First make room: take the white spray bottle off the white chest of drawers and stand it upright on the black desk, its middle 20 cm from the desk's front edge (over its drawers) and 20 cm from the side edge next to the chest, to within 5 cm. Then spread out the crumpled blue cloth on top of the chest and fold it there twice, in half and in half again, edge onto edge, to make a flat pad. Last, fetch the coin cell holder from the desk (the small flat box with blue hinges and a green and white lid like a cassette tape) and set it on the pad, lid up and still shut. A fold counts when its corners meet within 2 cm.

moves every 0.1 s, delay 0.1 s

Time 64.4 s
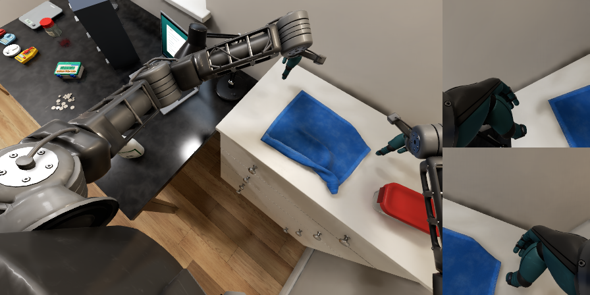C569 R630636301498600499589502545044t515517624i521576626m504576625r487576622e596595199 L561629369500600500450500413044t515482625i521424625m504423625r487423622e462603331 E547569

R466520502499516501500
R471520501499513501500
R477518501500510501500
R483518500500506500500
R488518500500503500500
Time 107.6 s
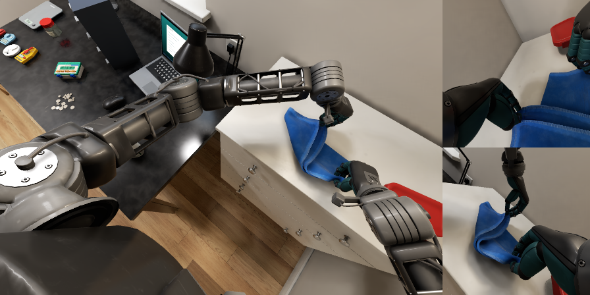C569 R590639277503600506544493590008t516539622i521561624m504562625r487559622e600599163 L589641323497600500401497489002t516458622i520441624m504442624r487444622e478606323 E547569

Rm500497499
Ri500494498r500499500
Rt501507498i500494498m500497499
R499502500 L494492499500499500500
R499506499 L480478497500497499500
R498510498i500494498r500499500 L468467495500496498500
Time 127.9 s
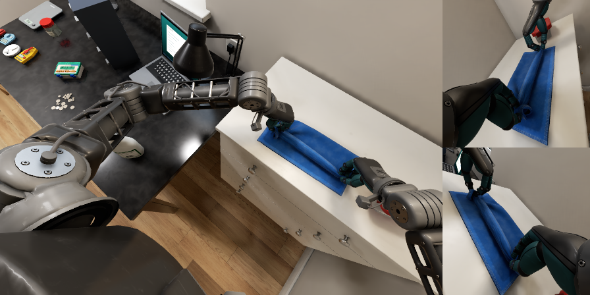C569 R600646280500600500517500599000t518541623i521558626m505554624r487552622e601597166 L550648321500600500400500491002t515458622i521441625m504443625r487447621e437617327 E547569

R519472522503515497500e503492519 L516472522506509498500
R525463529504519496500e503490525 L523464530508512497500
R524467528504519496500e502491527 L523467529508513497500
R523474527504519497500 L521474528508513497500
R524480529504519496500 L522479530509513497500
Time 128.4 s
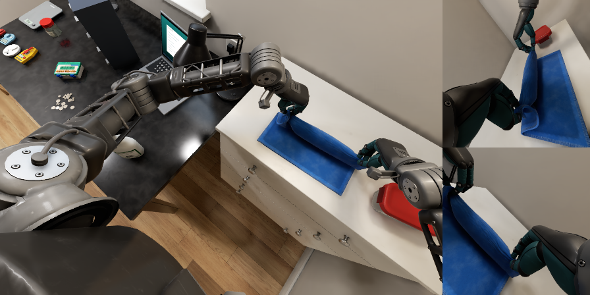C569 R609632292505600505542493591000t517541623i521558626m505555624r487552622e602594175 L559634332505599510400504509002t515458622i521441625m504443625r487447621e445611330 E547569

R525487530504519496500 L523487531509512497500
R524493530504519496500 L524494531508512497500
R523500528504519496500 L523501530508512497500
R522505527504517496500 L522506529508512497500
R521511525504515497500 L519512526507510497500
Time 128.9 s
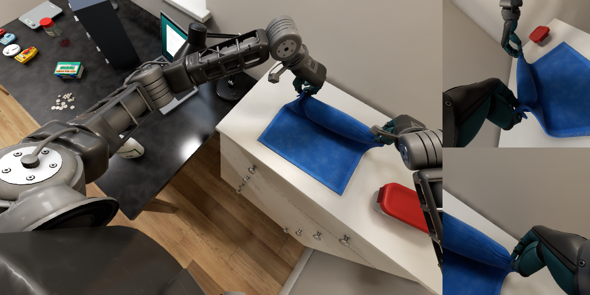C569 R622628307513599509568484571000t516542623i521558626m505555624r487552622e599593192 L571629348514597521405507531001t516458622i521441625m504443624r487447621e456606331 E547569

R519515522503514497500 L517516524506509497500
R516520519503512497500e488502526 L515520522506508498500
R515523517502511497500 L514524520506507498500
R515525516502510497500 L513527518505507498500
R514527516502510498500 L512527518505506499500
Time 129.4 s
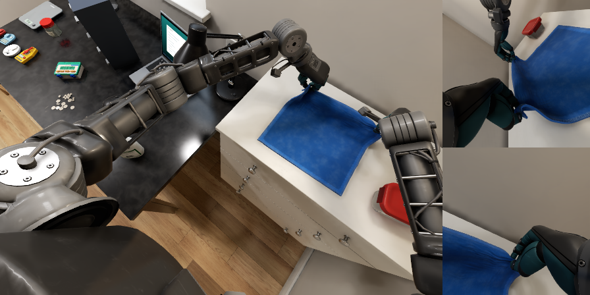C569 R630636317519598511581478554000t516542623i521558626m505556624r487552622e593595206 L580638359521594527411507545001t516458622i521441625m504443624r487447621e466605329 E547569

R513527516502510498500 L512526518505506499500
R513524515502509498500 L512525517505506498500
R508516509502506498500 L507518512
hold
L499502502501500500500
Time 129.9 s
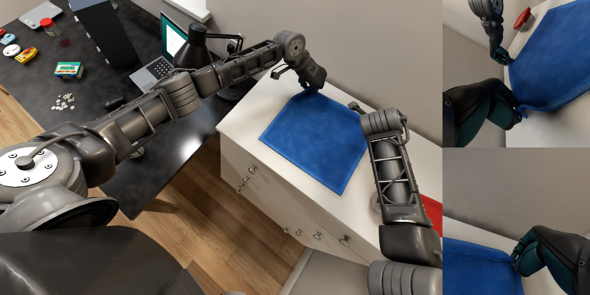C569 R636646324523597511587474541000t515542623i521558626m505556625r487552622e583597219 L586648365526592530416507553001t516458622i521440625m504444624r487447621e476605325 E547569

R502501499
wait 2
Lt500493498
Lt500500499i500503499m500497500r500495501
Lt499513502i500493500m500488501r500490501
Lt499521502i500487500m500484501r500480501
Lt499520502i500486500m500487501r500484500
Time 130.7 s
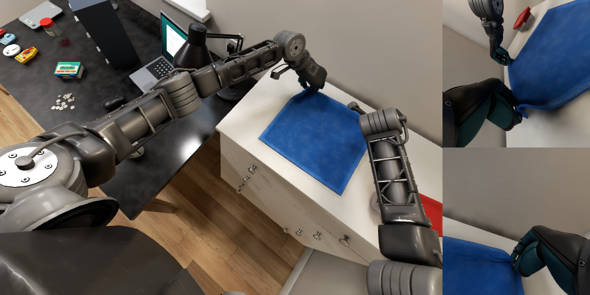C569 R636646324524597511587474541000t515542623i521558626m505556625r487552622e583597219 L585648366526591531416506553014t516465623i521436625m504436625r487439622e475605325 E547569

R499501500 Li500492500m500493500r500489500
Lt500504500
Lt500501500
hold
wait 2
L500487500500499500500
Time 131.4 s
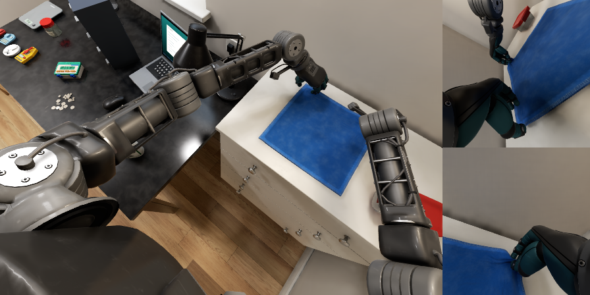C569 R636647324523597511587474541000t515542623i521558626m505556625r487552622e583598219 L585649366526591531416506553040t515481624i521426625m504426625r487425622e475605325 E547569

L499474500499497500500
L499470501498494500500
L497477502497491500500
L496486501496488500500e490496507
L495491501495485499500
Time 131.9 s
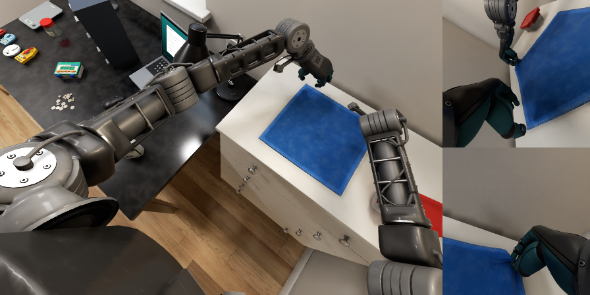C569 R636647324523597511587474541000t515542623i521558626m505556625r487552622e583598219 L584638366523592531411508545040t515481624i521426625m504426625r487425622e472602328 E547569

L495495502495483499500
L495497502494482499500t500501500m500499500
L494498502494482500500
L494497503494482500500
L494497503495482500500
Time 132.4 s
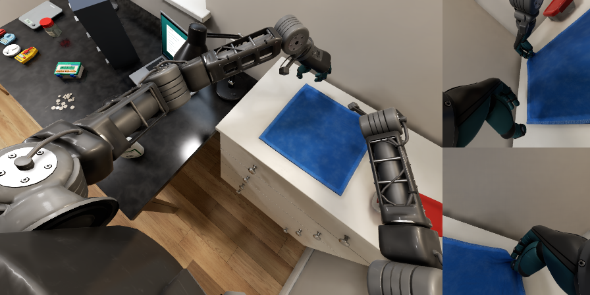C569 R636646324523597511587474541000t515542623i521558626m505556625r487552622e583598219 L582636367516595528402511518041t515481624i521426625m504425625r487425622e468603329 E547569

L495497502494482499500i500499500
L495497502494482499500
L494497502494482500500
L494497502495482500500
L494497503495482500500r500499500
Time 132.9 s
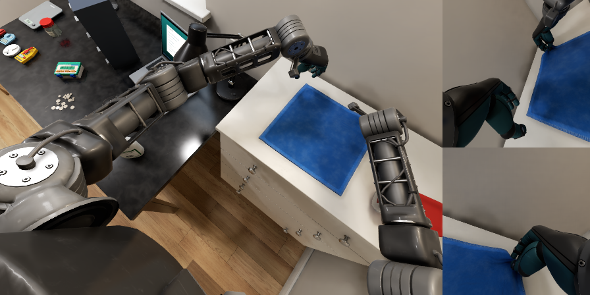C569 R636646324523597511587474541000t515542623i521558626m505556625r487552622e583598219 L578634368507597521402511482042t515482624i521425625m504425625r487425622e466604329 E547569

L494497503494482499500
L495497503494482499500
L495498502494482500500
L495498501495483500500t500501500m500499500
L494497502495482500500
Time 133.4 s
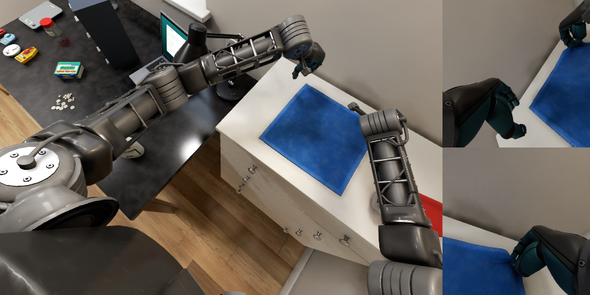C569 R636647324523597511587474541000t515542623i521558626m505556625r487552622e583598219 L575633369503599514412509454042t515482624i521425625m504425625r487424622e466605329 E547569

L493497503494482500500
L494497503494482500500
L494497503495482500500i500499500r500499500e504496500
L494497502495482500500
L494497503495484500500
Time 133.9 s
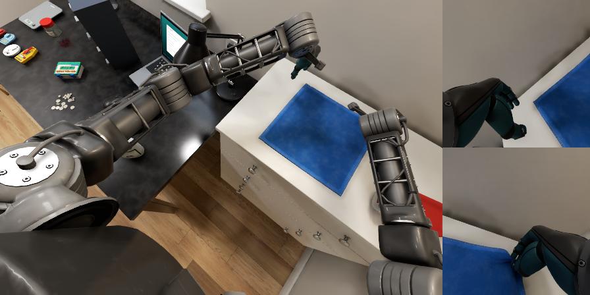C569 R636646324523597511587474541000t515542623i521558626m505556625r487552622e583598219 L572631370500600504433503426044t515482624i521424625m504424625r487424622e469604328 E547569

L496499502496490500500
hold
L500500500500499500500
hold
hold
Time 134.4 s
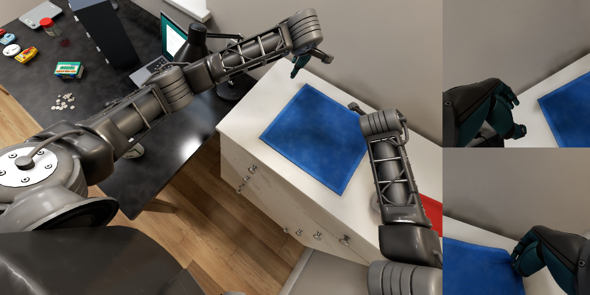C569 R636646324523597511587474541000t515542623i521558626m505556625r487552622e583597219 L570631371500600499443499418044t515482624i521424625m504424625r487423622e470603328 E547569

L516517499499495500500
L532533498498489501500
L541540495498487501500
L537536496499487501500
L527531498500490500500
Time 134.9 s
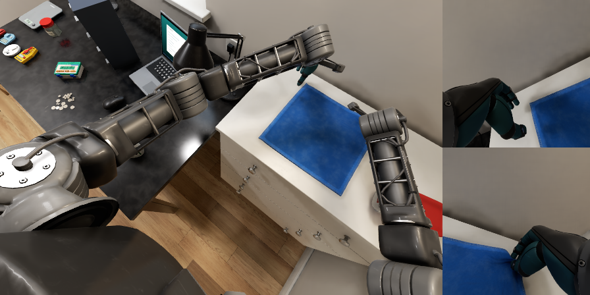C569 R636646324523597511587474541000t515542623i521558626m505556625r487552622e583597219 L580641370499600497453497412044t515482624i521424625m504424625r487423622e482602321 E547569

L519525498500494500500
L509519499500497500500
L504513500
hold
L500504499
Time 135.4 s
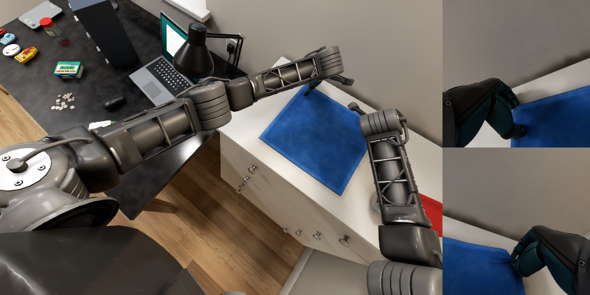C569 R636646324523597511587474541000t515542623i521558626m505556625r487552622e583598219 L589653369499600497463496407043t515483624i521424625m504425624r487423622e496597312 E547569

Lm500498501
L499504499t501500500m500497501
Lt501495500i500505500m500503501r500505500
hold
Lm500503501
Lt501495499i500502499m500501500r500505500
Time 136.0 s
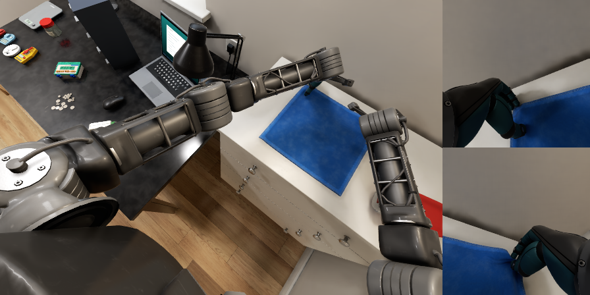C569 R636646324523597511587474541000t515542623i521558626m505556625r487552622e583598219 L589653369499600497463497407037t515480624i521428625m504428625r487428622e496598312 E547569

Lt501489498i500505499m500502500r500505500
Lt501486497i500507499m500503500
Lt501488498
Lt500492498i500505499m500503500r500503500
Lt500495499i500504499m500503500r500504500
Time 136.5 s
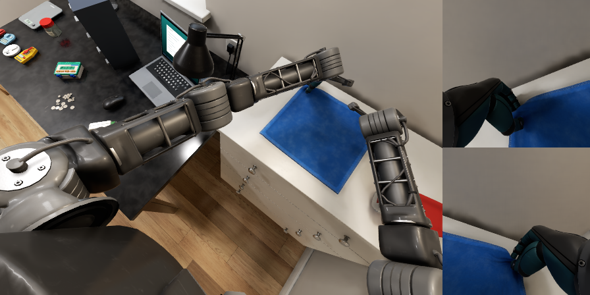C569 R636646324523597511587474541000t515542623i521558626m505556625r487552622e583598219 L589653369499600497463497407017t516466622i521435624m504432624r487433622e496598312 E547569

Lt500496499i500504499m500503500
Lt500497500m500503500r500503500
Lt500497500i500503500
L498501499t500497499m500502500r500502500
L497494497t500496499i500503500m500502501r500502500
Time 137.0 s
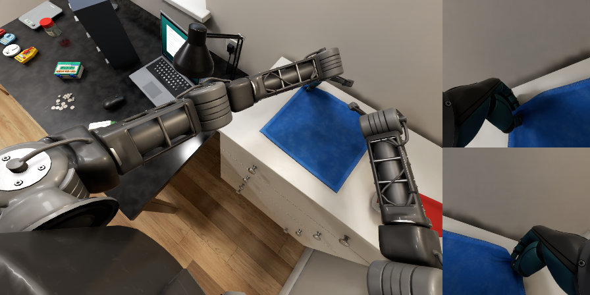C569 R636646324523597511587474541000t515542623i521558626m505556625r487552622e583598219 L589653369499600497463497407009t517462621i521440623m504437623r487438622e496598312 E547569

L495486495r500502500
L495479495i499503499m500502500r500502500
L495479496t500496499i499504499r500502500
L497487497m500502500r500502500
hold
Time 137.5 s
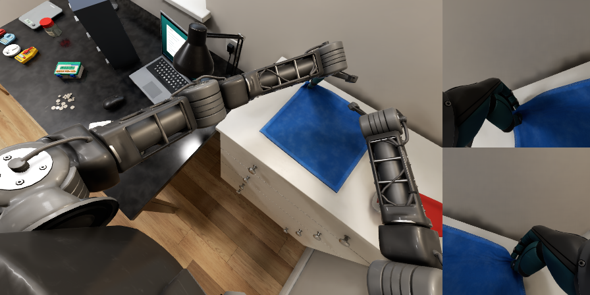C569 R636646324523597511587474541000t515542623i521558626m505556625r487552622e583597219 L587646367499600497463497407005t516460621i520441624m504439624r487441622e492599315 E547569

L500500499t500495499i500504499m500502500r500501500
Li500505499r500501500
hold
Lt500494498m500502499r500502500
R495491495499496501500 L496493495500504500500i500506498
R488478486497490502500 L488482487500511500500e474510516
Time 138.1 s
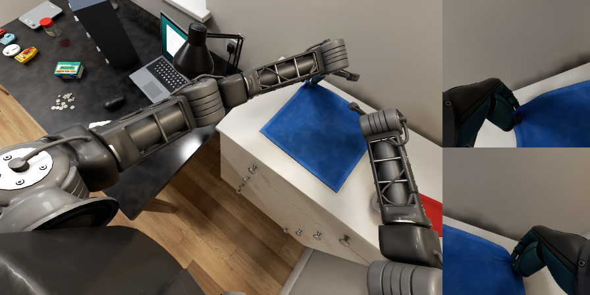C569 R636646324523597511587474542000t515542623i521558626m505556625r487552622e584598218 L587645367499600496463496407004t516460622i521441624m504441624r487444622e490600316 E547569

R483469479496485503500 L482475480500517499500e464513522
R480467477496483503500 L479473478501519500500
R479470477496483503500e522491464 L479476477501519500500
R479475476496483503500e519490466 L479480477500519500500
R479482476496483504500 L479486476499520500500
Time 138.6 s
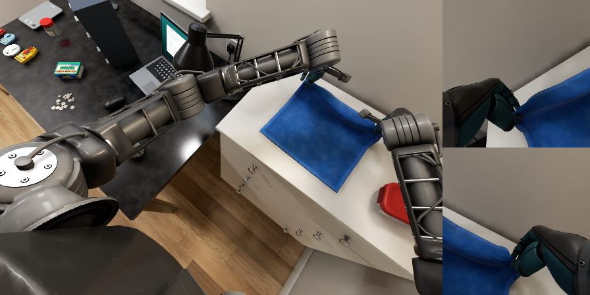C569 R627633315517598511576480562000t516542623i521558626m505556624r487552622e595595203 L579634358499600498440498420004t517460622i521442624m504441624r487444622e476605324 E547569

R478488475496483504500 L478491476500520500500m500502500
R477494475496483504500 L478495475500519500500
R477499475496483504500 L478499475500519499500t500493498
R479503476496484503500 L479504477500518500500r500501500
R481507478497486503500 L480508479500516500500
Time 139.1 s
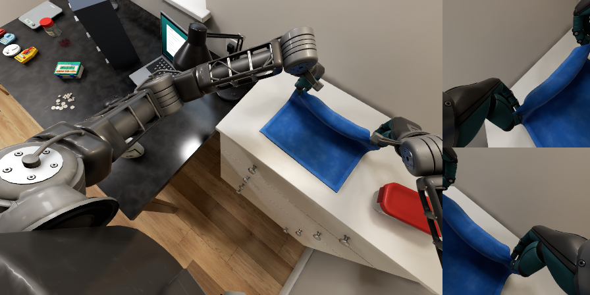C569 R616628302509599508555488583000t516541623i521558626m505555624r487552622e601593187 L568629345499600499417499445003t517460622i521442624m504442624r487444622e461610328 E547569

R482512480497487503500 L483512481500514500500
R484515483497488503500e502501482 L485515483500513500500i500507498
R486518484497490502500e501501484 L487518485500512500500
R487519486498491502500 L487520486499511500500m500502499
R487521486498491502500 L487521486499510500500
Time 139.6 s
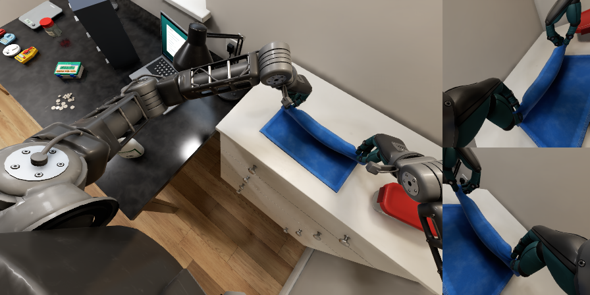C569 R606635291504600504534495594000t517541623i521558626m505555624r487552622e602595175 L558637335500600500405500469003t517459622i521442625m504442624r487445622e447614328 E547569

R487521486498491502500 L488521486500510500500t499493497
R487521486498491502500 L488520487500510499500
R487520486498491502500 L488521486500510500500
R490516489498493502500 L490516490500507500500
hold
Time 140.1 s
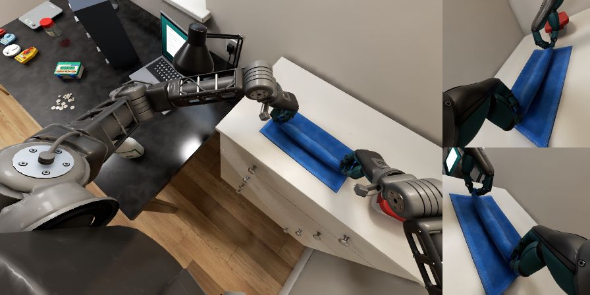C569 R600645285501600501520499598000t517541623i521558626m505555624r487552622e601598170 L553646328500600500401500485002t517459622i521442625m504443624r487445622e440617327 E547569

hold
hold
R500500500 L500500500
hold
hold
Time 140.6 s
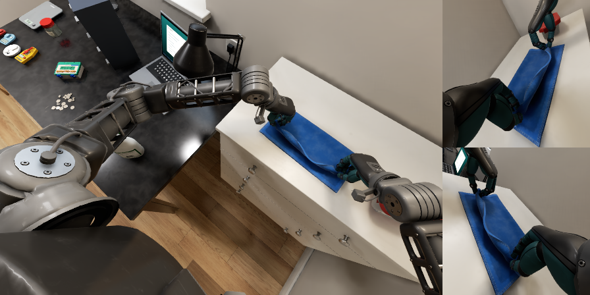C569 R599646283500600500518500598000t517541623i521558626m505555624r487552622e601598169 L551648327500600500401500488002t517459622i521442625m504443624r487445622e439618327 E547569

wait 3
Lt499493498
Rt499504498i499495498m500502500r500504500 Lt499497499i500503499m500498500r500497500
Rt499491501i500506500m499511501r500509500 Lt498509501i500493500m500490501r500490500
Rt498480501i500514500m499518501r500519500 Lt498519502i500486501m500485502r501487500
Rt499479502i500516500m500516501r501515500 Lt498520502i500485501m500486501r500485500
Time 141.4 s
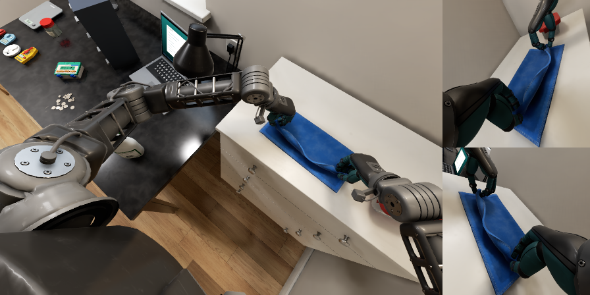C569 R599646283500600500518500598010t516537623i521561625m504562625r487559622e601598169 L551648327500600500401500488012t516464623i521438625m504436624r487439622e439618327 E547569

Rr501510499 Lr500489500
Rt500495500i500504500r500506499
Rm500501500
hold
hold
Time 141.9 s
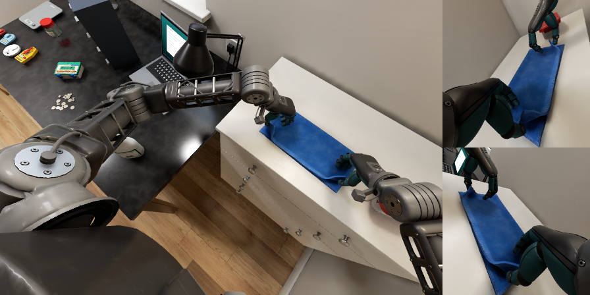C569 R599646283500600500518500598040t515520624i521574625m504574625r487575621e601598169 L551648327500600500401500488041t515481624i521425626m504425625r487425622e439618327 E547569

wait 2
R504486501 L498486501
R509472503t500499500r500501500 L495472503
R517467506500501499500 L491465508500499500500
R524473509500502500500t500499500i500501500m500501500 L486471510500498500500t500501500i500499500m500499500r500499500
R533479511500502500500t500499500 L480476513500497500500
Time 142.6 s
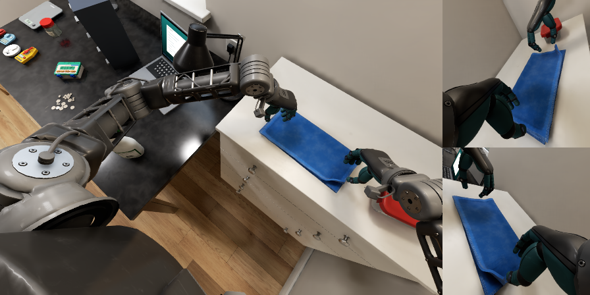C569 R602638284500600500518500598040t515519624i521574625m504574625r487575621e602595170 L550640329500600500401500487041t515481624i521425626m504425625r487425622e438615329 E547569

R541483513500502500500t500498500i500502500m500502500r500501500e503488516 L476480517500496500500i500499500m500499500r500498500
R546485514500503500500 L474482520500495500500e475484507
R544487514500503500500 L475485518500496500500e476485505
R528492509 L483490512500497500500
R511498504 L493497504
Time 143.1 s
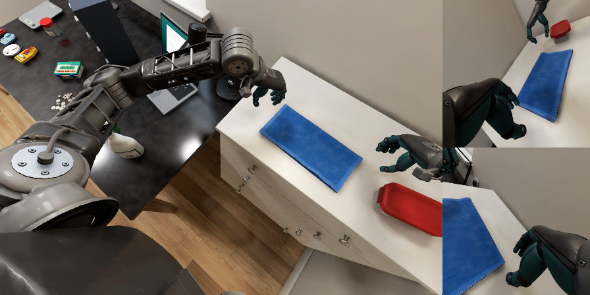C569 R622629291499600500522500597044t515517624i521576625m504576625r487576621e603589179 L538629337501600500402501480043t515482624i521424626m504424625r487423622e428607332 E547569

hold
hold
hold
hold
R483504515500496500500 L504504495500502500500
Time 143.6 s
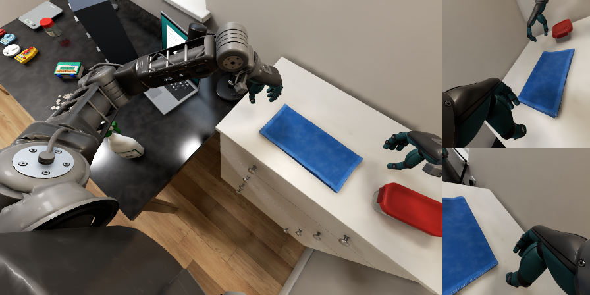C569 R625628292500600500523500597044t515517624i521576625m504577625r487576621e603589180 L536628338500600500402500479043t515482624i521424626m504424625r487423622e426607332 E547569

R465507530499491500500 L507507491500503500500
R454509540499488500500 L508509489500504500500
R456509539499488500500 L508509490500503499500
R456509538499488500500 L509510488500503499500
R456509538499488500500e485501537 L509509488500503499500
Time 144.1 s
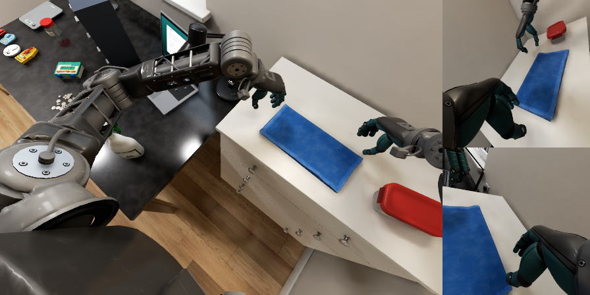C569 R607632307500600498506502600044t515517624i521576625m504577625r487576621e598592197 L540632333501600500401501484043t515482624i521424626m504424625r487423622e429610331 E547569

R456508538500488500500 L509509489500504499500
R457508538500488499500 L509509489500504499500
R456509538499489500500 L508509489500504499500
R455509538499489500500 L508509489500503499500
R456509538499488500500 L509509489500503499500
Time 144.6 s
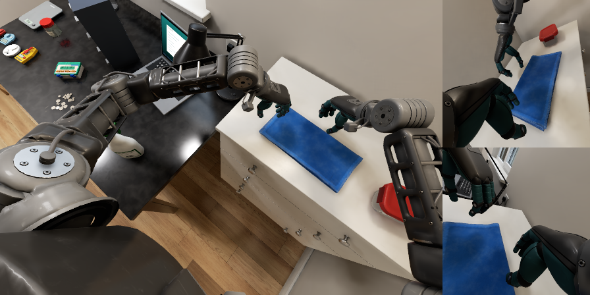C569 R585636327500600496486504599044t515517624i521576625m504577625r487576621e586593218 L544636328503600500400502491043t515482624i521424626m504424625r487423622e432613329 E547569

R457509537499488500500 L509510489500504499500
R461511533499490500500e463492538 L507513490
R467514528500492500500e466489532 L506517492500503500500
R482520517501495499500e477493520 L504524495
R493523507e488500509 L502528498
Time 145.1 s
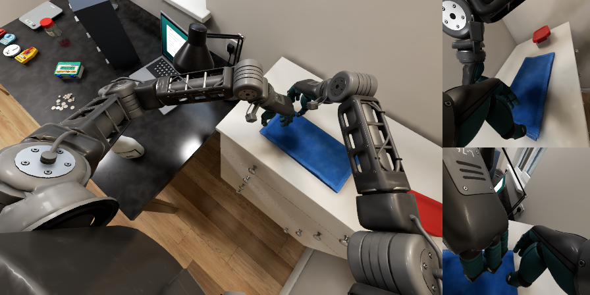C569 R567642342501600495469505595044t515517624i521576625m504577625r487576621e571590233 L548642323503600500400503496043t515482624i521424626m504424625r487423622e435615328 E547569

R500522500e496503503 L500527499
R500517499500500500500e498500502 L500519499
R500510500 L500510500
Lt501501500
R500502499 Lm501499500
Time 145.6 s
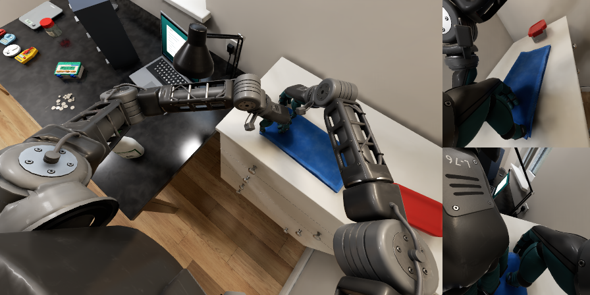C569 R565651344502600495467505594045t515516624i521576625m504576625r487576621e567589236 L548652322504600500400504497044t515483624i521424626m504424625r487423622e434618326 E547569

Rt500501500
Li500499500
R500503499 Lm500499501
R500505499
Rt500502500 Lt500500501m500499501
hold
Rt499503500 Lt499499500
hold
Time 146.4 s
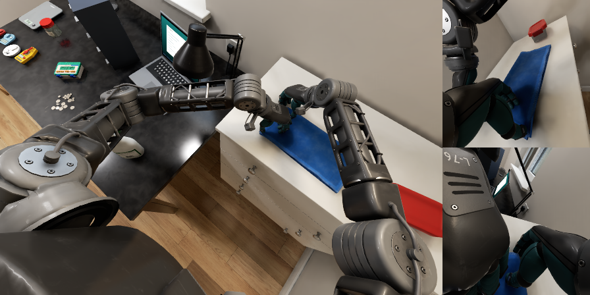C569 R565651345502600495467505594045t515516624i521576625m504576625r487576621e567590236 L548652322503600500400503496044t515483624i521424625m504424626r487423622e434618326 E547569

Li499499499
hold
Rt500506500i500495500m500495500r500496500 L499504499t500495500i500504500m500505500r500506500
Li500503501
Rr500496500 Li500504501
Rt500504500i500499500m500499500r500494500 Lt500498500i500501500m500502499r500504500
Rt500510498i500496499m500498499 L498504499500500500500t501493499i500504499m500504499r500504500
Rt500516497i500493499m500497499 Lt501487498i500507499m500505499
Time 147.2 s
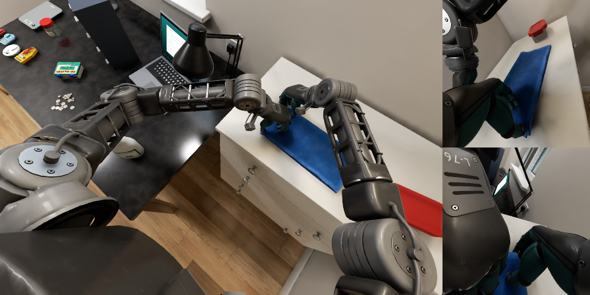C569 R565651344502600495468505594039t516517625i521571625m504572625r487569621e567589236 L549652323504600500400504496038t515480624i521427626m504427625r487430622e434618326 E547569

Rt500516497i500493499m500497499 Lt501486498i500508499m500505499
Rt500513498i500495499m500497500r500498500 Lt501489498i500507499m500506499r500502500
Rm500497500r500497500 Lt500496499r500504500
Rt499508499i500498500m500497500r500497500 Lt500498499i500504499m500505499r500504500
Rt499509499i500497500m500497500r500497500 Lt500496499i500505499m500505499r500503500
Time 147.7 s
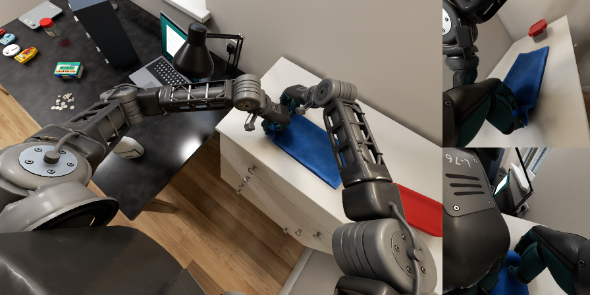C569 R565651344502600495467506594020t518529623i521563624m504566624r487565621e567589236 L549652323504600500400504496017t516465622i520435624m504433625r487436622e433619326 E547569

Rt499509498i500497500m500497500
Rt498510498i500496500m500497500r500497500 Li500504499m500505499r500502500
Rt498510497i500496499m500497499r500497500 Lt500497500i500504500r500502500
Rm500497500r500497500 Lm501504500
R501502499t498509498i500497499r500497500 L499501498t500497500i500505499m501504500r500502500
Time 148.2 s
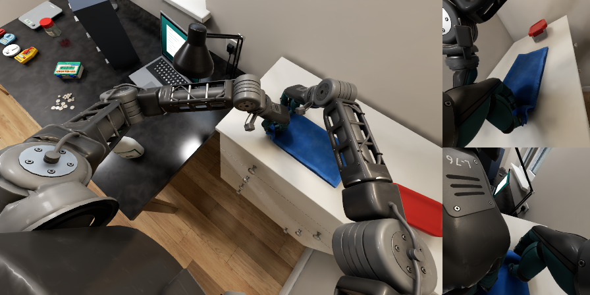C569 R565651344502600495467506594011t519534622i521558623m504561624r487560621e567590236 L549652323504600500400504496010t516461621i520437625m504437624r487438622e433619326 E547569

R503494497 L501494496t500496499i500506498r500503500
R505485495t498508498m500498500 L503485493m500504499
R508479495t498507498i499497499r500498500 L506478492t501496499i500505499m500504499r500503499
R508478495t498507498m500497499 L507478494
R505485497i500496499 L504487496
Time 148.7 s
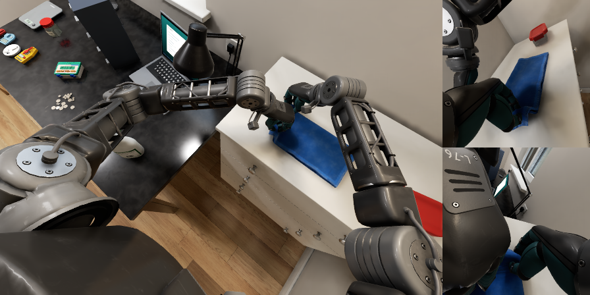C569 R567644342502600495467505594007t518537622i520558623m504559624r487557621e572587233 L551645321504600500400504496005t516460622i520440624m504440624r487442621e437617327 E547569

R502493498t499507498 L501495498t501495499i500505499m500504499r500501500
Rr500499500
R501499500t499508498i500495499 Lm500504499r500502500
R502498500m500498500 L500499499t501494498i500506498m500504499r500502500
R509489494501497501500 L507489493500505500500r500502500
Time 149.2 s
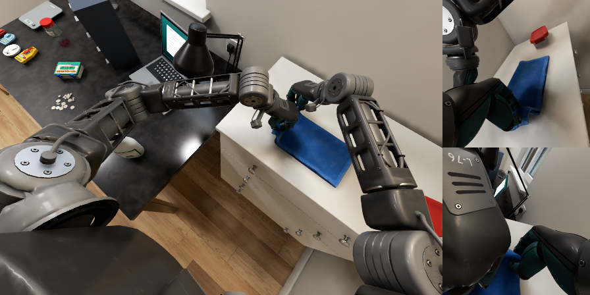C569 R567642341502600495467505594006t518537623i521558624m504559624r487556621e574586233 L551643320504600500400504496004t516460622i521441624m504441625r487444621e438617327 E547569

R518477487502492501500t499509497m500497499r500499500 L517476486500512501500m500504499
R527469482503490501500i499494499m500497499r500498500 L525467481500516502500
R527468480503489501500m500497499 L526467479500517502500t500493498
R527474479502488501500m500497499 L525473478500517502500m501504499
R528480478501488501500t498510497i500493498m500497499r500499500e514493486 L527480477500518501500r500501500
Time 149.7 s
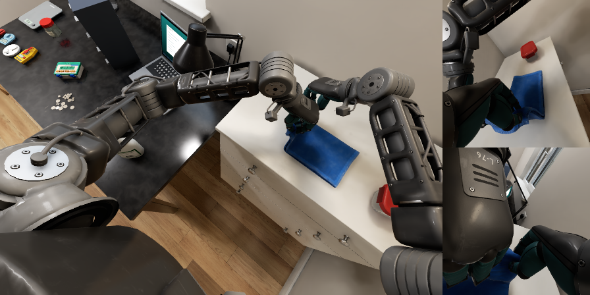C569 R578630333501600499452501588005t519537623i521557625m504557624r487554621e583584225 L562630311501600500402501522003t516460622i521441624m504442625r487445621e455612328 E547569

R531487477501488501500m500497499e513493487 L529487476500518501500i500507499
R532493475501488501500 L530494475500519501500i500507498
R530500476500488501500t498511496m500497499r500499500 L529501476500518500500t500492497m500504499r500501500
R528505478500488500500 L527507478500517500500i500507498
R524511481500490500500 L523512481500514500500
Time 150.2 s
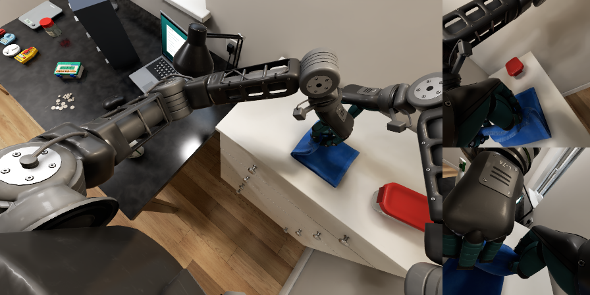C569 R591627322500600500437500577004t520537623i521557625m504557624r487553621e587583220 L575627301500600500413500548002t516460623i521442625m504444625r487447621e470609325 E547569

R521516483500492500500 L520516483500512500500
R518520486500493500500 L517520485500510500500t500491497m500504499r500500501
R516521487500494500500 L515523487500509500500i499507498
R515522488500494500500 L515524488500509500500
R515523488500494500500 L515524488499509500500t500490496i500508497
